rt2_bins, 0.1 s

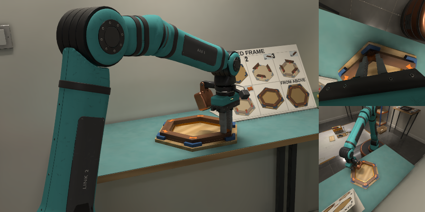R 554 -507 47, 0 0 -100, -68 73 0, 23. Camera -580 -197 455, 96 -7 -26, -9 -99 -6

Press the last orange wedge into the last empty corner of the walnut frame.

0 128 128 128 128 128 128 167
